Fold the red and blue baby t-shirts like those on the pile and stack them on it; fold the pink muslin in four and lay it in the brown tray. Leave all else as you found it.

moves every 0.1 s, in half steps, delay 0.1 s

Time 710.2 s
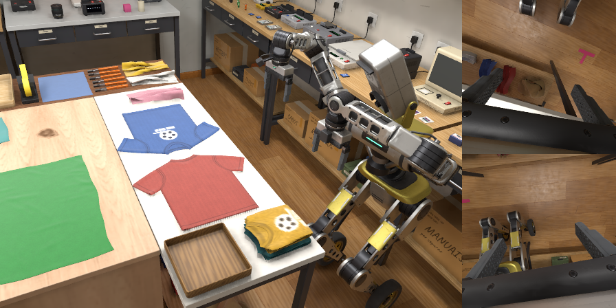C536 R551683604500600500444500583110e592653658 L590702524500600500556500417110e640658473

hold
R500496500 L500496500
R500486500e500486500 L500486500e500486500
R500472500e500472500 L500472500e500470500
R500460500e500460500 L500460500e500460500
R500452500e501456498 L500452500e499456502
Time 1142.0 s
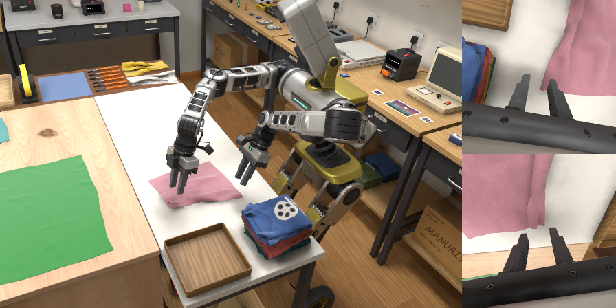C536 R466715491482596478560493420030e492660574 L516711501465590474454508589029e570628461

R489500495493514500500 L493520519497482501500e456498536
R494500498497508501500 L495512511497490501500
R498500499 L500504504
hold
hold
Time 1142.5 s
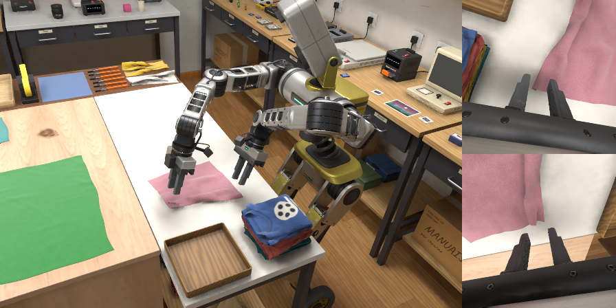C536 R464715491480595477554491416030e492660574 L515713504467589470447509584029e564628466

R502504501500504500500 L497510505504504498500
R502510501500510500497 L496520509507510497500
R502518501500514500500 L495530511509514497500
R503522502500514500500 L497534512511516498500
R503526502500514500500 L496538509511514498500
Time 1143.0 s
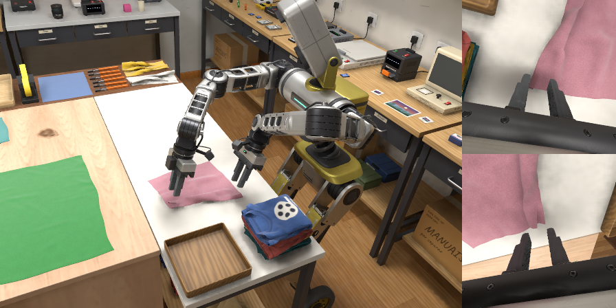C536 R465718491478595479546491412027e492661573 L514719506467592479455504589029e563632463

R503530502500514500500 L497538508509512497500
R503530502500512500500 L497534505508510495500
R501526503500508500500 L498526503506506494500
R499516502 L500514500504502498500
L500504500
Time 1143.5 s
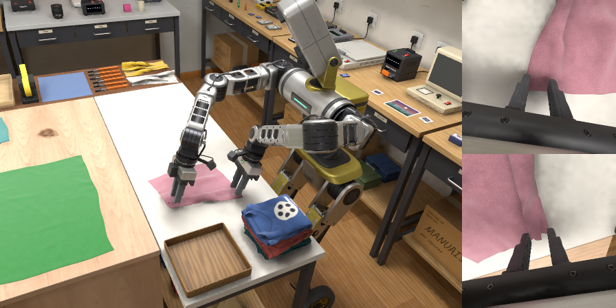C536 R465725492477595481538491408027e492664573 L514727507469594487462500592029e562638461

hold
hold
R497506501501500498500 L502504501
R494514501504500498500 L502508501
R496518502 L500510500e493500507
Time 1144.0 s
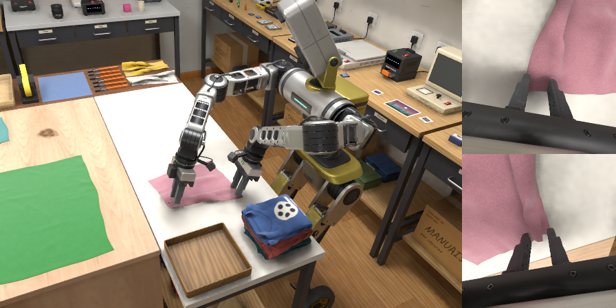C536 R464726492477596482538491408027e493665572 L514728508469594487462500592029e562639460

R497516501 L500510500
R500510500
R500504500 L500502500
R500500500
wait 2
L500502500
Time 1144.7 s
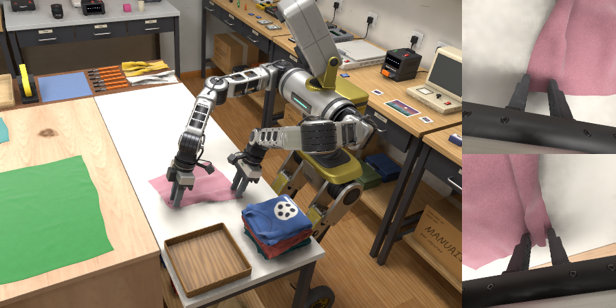C536 R464729492477596482538492408027e493666571 L514729507469594487462500592029e561639461

hold
L500504500
hold
hold
L497502501
hold
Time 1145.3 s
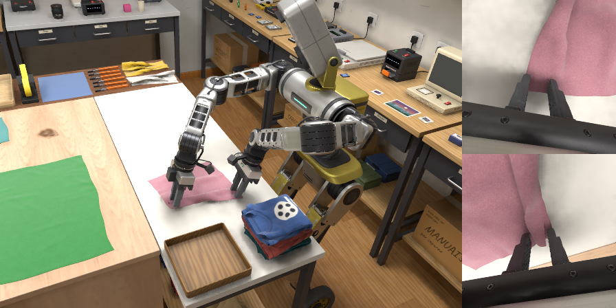C536 R464729492477596482538492408027e493666571 L514730507469594487462500592029e561639461

hold
L500502500
L498504499
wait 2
L500504500500500500496
hold
L499504502500500500494
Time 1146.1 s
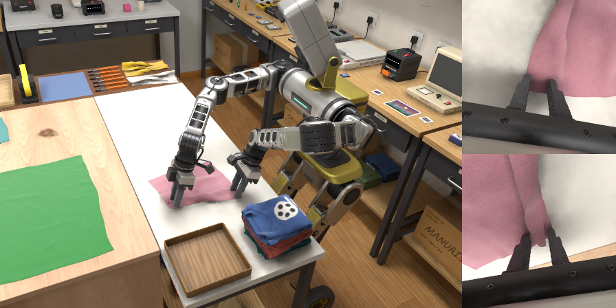C536 R464729492477596482538492408027e493666571 L514730507468594487462500592025e560639461

L498504503
L497504505500500500497
L498504506
L500504504501500498497
L500504504
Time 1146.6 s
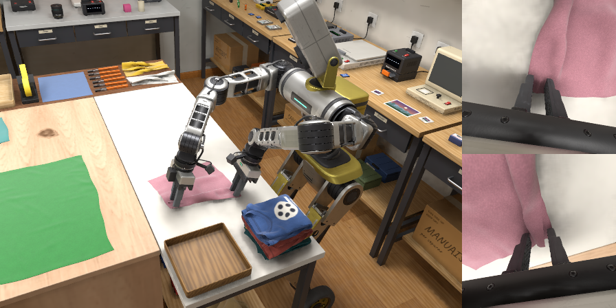C536 R464729492477596482538492408027e493666571 L513730508468594486462500592016e559639462

L498506503500500500496
L498506503
L500506504500500500494
L498506506503500499494
L498506506503500499495
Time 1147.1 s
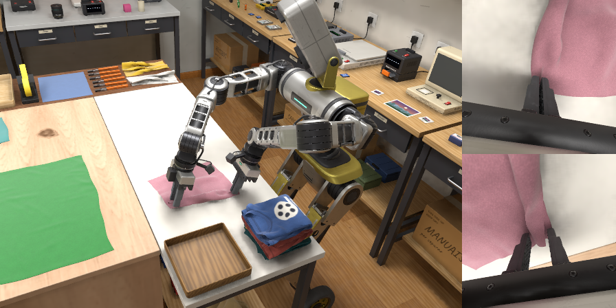C536 R464729492477596482538492408027e493666571 L513730509468594487462500592003e558640463

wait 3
L500508500
hold
hold
R499502502500500500497
R499502502500500500494
R498502503
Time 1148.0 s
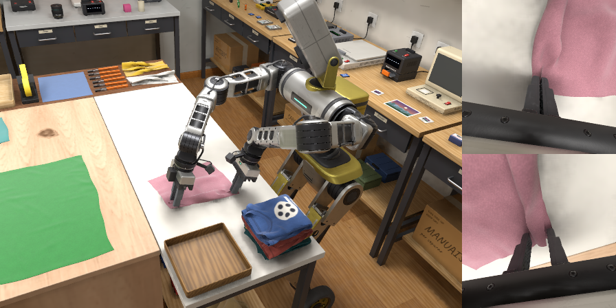C536 R464729492477596482538492408024e493666572 L512730510468594487462500592002e558640463

R498502503500500500497
hold
R499500502501500498497
R498500503
R498502503500500500497
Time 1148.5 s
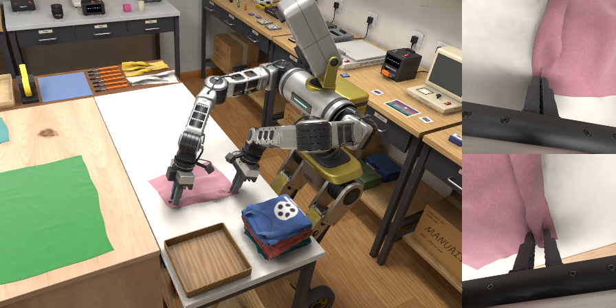C536 R464729493478596482538492408015e492666572 L512730510468594487462500592002e558640463

R498502503
R498502503500500500494
R496500502500500500494
R496500502
hold
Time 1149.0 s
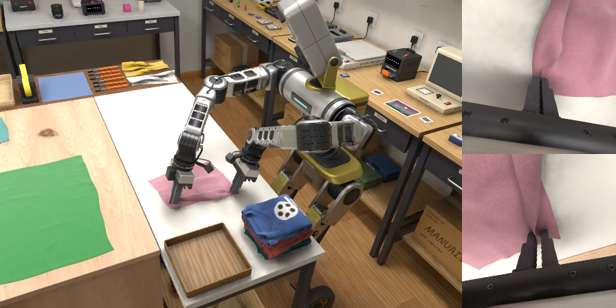C536 R463729494478596482538492408008e492666573 L512730510468594487462500592002e558640463

R500502500
hold
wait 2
R501494498498500499500 L501502498500498500500
R502486497497498501500 L501494498500496500500
R502480494497496501500 L501488498499494502500
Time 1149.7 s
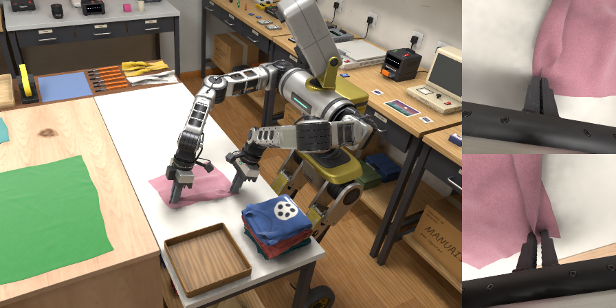C536 R463728494478596481539491408008e491666574 L512729510468594486460500592002e558639463

R505480489496496500500 L503484499499494502500
R507482485494496501500 L503486499499494502500
R508484484494494501500 L502488497499494502500
R509486479494494501500 L503490495498494503500
R512488474494494501500 L503490495498492503500
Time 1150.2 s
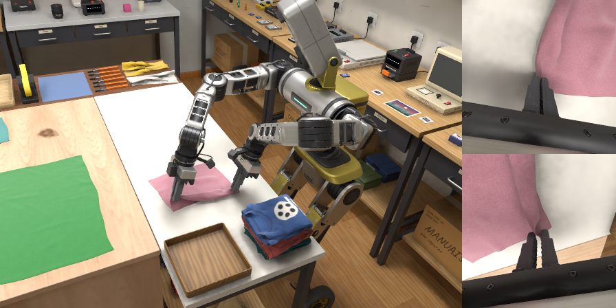C536 R465723490478595476543487411009e492664573 L513726509467593483455500589002e559637463

R514492471494494501500 L503494495498492503500
R514494471493494500500 L503496495499494502500
R514498471493494500500 L504498493499494502500
R512500474494494501500 L504498493499494502500
R513502475496494500500 L502500494499496502500
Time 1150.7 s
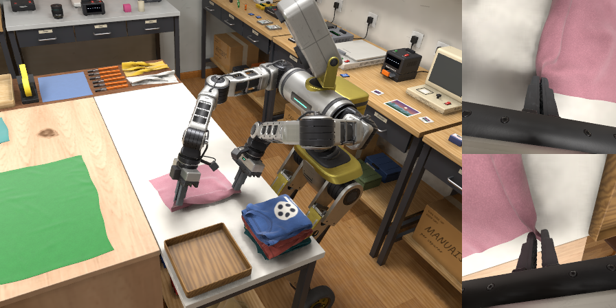C536 R469721483479593470547483414009e494664570 L514725508466592480450500587002e560637463

R513502475496494500500 L502500494499496502500
R511504476494496501500 L503500495
R510504478494496501500 L503500495500496500500
R508506484 L503500495500496500500
R509506487497498501500 L502500497
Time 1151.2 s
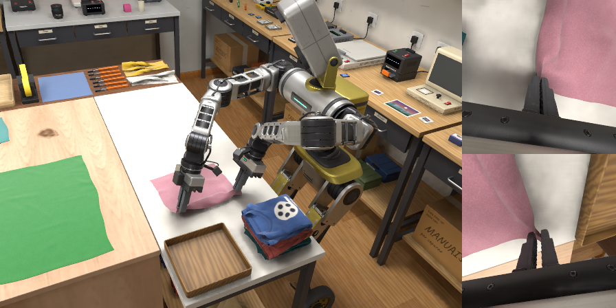C536 R472723476480592465551479417009e497666566 L515725506466592479447500585002e560637462

R505504492 L501500498499498502500
hold
L500500500500500500500
hold
hold
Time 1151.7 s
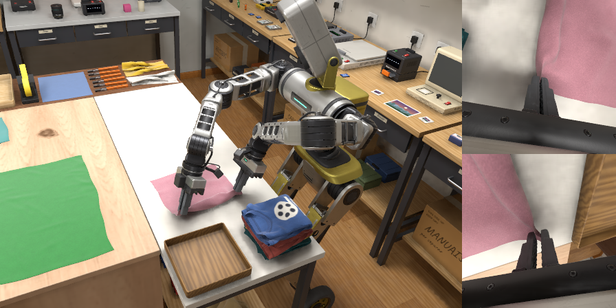C536 R473723475480591464552479417009e497667565 L515725506466591478446500584002e561637462

R495494504501500498500 L497496505
R491490511 L495492508499502502500
R490486515503500499500 L495488511
R489486517504500498500 L495488511497502501500
R489484517504500498500 L492488512496502502500
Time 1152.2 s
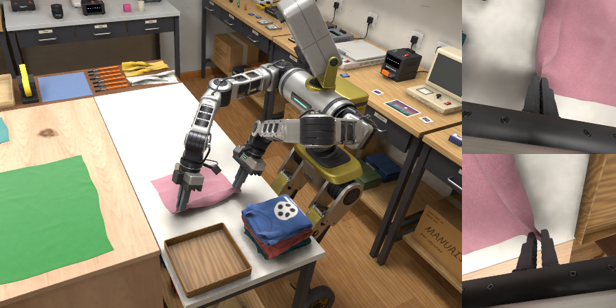C536 R471720478481592466552480417009e496665567 L514722508465591478448501585002e560635464

R487484520 L490488515496502502500e490486520
R486482522504502498500 L490486515496502502500
R486480522 L490486515496502502500
R483480522504500498500 L490486515496502502500
R484480525504500498500 L488484519496502502500
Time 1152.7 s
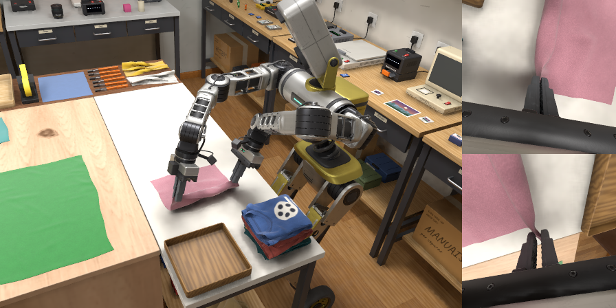C536 R467716483482593469551481416009e494663570 L512719511463589475449503586002e557633468

R484476525504500498500 L487482520494502501500
R483472527503500495500 L488482519493500500500
R483472527503502495500 L487482520494500501500
R482474529503502495500 L489482521494502501500
R483478527503500495500 L488484523493502500500
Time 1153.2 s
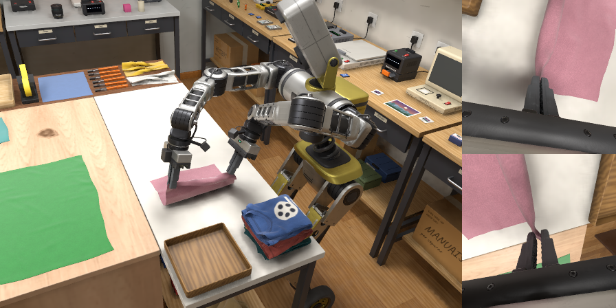C536 R463709490485595472549482415009e491659575 L508714517461588471450507586002e554630474

R481484530503500495500 L486488522493502500500
R481494530499500494500 L484496521491502499500
R482504529495498492500 L487504520491500496500
R482516529492498490500 L488510523489500495500
R482524529490500489500 L488514523490500494500
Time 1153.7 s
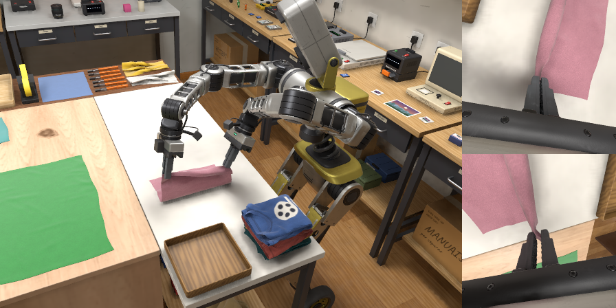C536 R458707498491595471549478415009e488659581 L505713523463586465451514586002e549629483

R482528529491500487500 L489518521490500494500
R484530528493498488500 L488520519489500495500
R485530526492498490500 L488520519489500495500
R484528525491498492500 L490518520490500494500
R484526525491500492500 L489518517490500494500
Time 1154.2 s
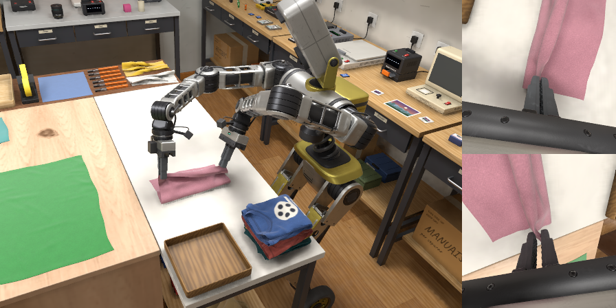C536 R453715506502593462547466418009e483666592 L501718529468583455453527584002e541634496

R485524524491500492500 L490518515491500492500e484514540
R487524520491498492500 L490518515491500492500
R487524520493498493500 L492516516492500495500
R488522519493500493500 L493516515493498496500
R488520519493500496500 L494516513494498494500e486530517
